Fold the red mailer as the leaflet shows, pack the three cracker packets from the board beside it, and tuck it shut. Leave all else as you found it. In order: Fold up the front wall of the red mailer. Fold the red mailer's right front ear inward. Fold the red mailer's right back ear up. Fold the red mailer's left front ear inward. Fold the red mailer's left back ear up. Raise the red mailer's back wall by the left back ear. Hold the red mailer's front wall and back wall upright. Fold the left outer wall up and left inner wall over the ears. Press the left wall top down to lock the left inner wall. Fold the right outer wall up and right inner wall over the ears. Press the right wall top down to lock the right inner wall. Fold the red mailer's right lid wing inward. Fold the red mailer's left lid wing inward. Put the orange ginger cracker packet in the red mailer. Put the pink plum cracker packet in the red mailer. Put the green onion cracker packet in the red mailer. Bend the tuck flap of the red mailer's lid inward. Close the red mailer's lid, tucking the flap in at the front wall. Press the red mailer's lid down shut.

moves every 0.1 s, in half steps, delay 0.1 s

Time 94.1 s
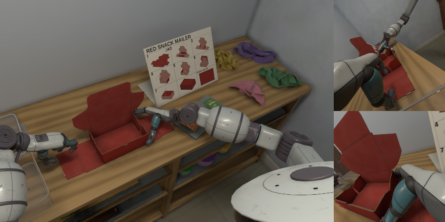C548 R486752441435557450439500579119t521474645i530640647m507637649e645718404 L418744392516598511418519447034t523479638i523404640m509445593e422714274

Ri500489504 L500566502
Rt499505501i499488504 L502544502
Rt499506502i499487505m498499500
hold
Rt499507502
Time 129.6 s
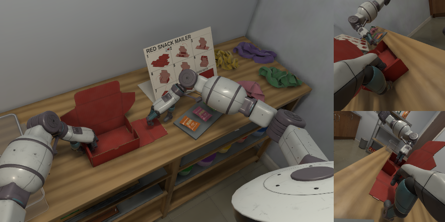C548 R509752452485598491416482449034t523521639i523596641m509554593e632703415 L435755409496600506410499456003t522448651i529424653m505425654e415689288

R498530498
R498520498
hold
hold
R493506497
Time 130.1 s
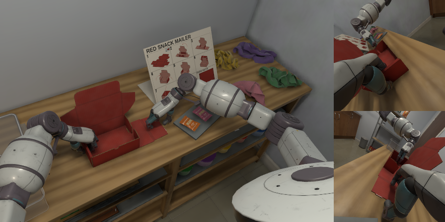C548 R509756452485598491416483449034t523521638i523596641m509554593e632704415 L435755409496600506410499456003t522448651i529424653m505425654e415689288

R489506496
R485506492t501499501
R484506490
R484506490
R485506492
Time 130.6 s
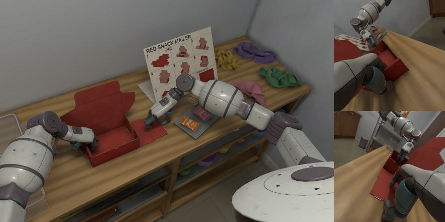C548 R507756450485599492416483449035t523520639i523596641m509554593e630704415 L434755409496600506410499456003t522449651i529424653m505425654e415689288

R487508492
R489508494498500500500
Rt500502500 Lt499478490i500517494m501504498
Rt500503500
R493508497498500502500t500504500
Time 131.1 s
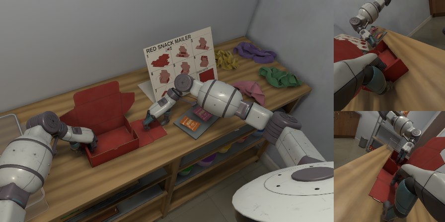C548 R506755450486599492416484449037t524518640i523596641m509554593e629704415 L434755409495600506411499455003t522449651i529425653m506425653e415689288

R496496499497500505500t500504499
R498480498493500509500t500505499e510498500
R498464500492500513500 Le498496502
R498452500489500518500t499505498
R493444497485500523500t499505498
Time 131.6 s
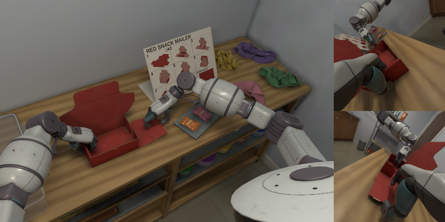C548 R506749450478597487417475450035t524520640i523596641m509554593e632704415 L434755409495600506411498455003t522449651i529425653m506425653e415688288

R489440496484500527500t499505498 L502510500
R480434491484500527500t499504498
R473434484484500527500e497512494
R460432476485500523500e488508498
R449438471487500518500e478508499
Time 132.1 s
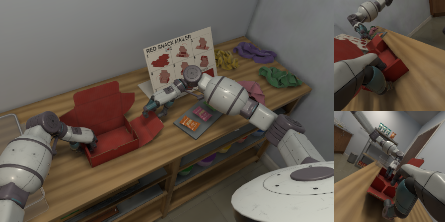C548 R500731446458587475425451455032t523523638i523596641m509554593e633707413 L434755409495600506411499455003t521449651i529425653m506425653e415688288

R436452463492500513500t499501500e466510501
R429468458495500509500t499500501e460510500
R422484453e454510501
R422494453498500502500t500499501e452508501
R427498457t501499501e452506501
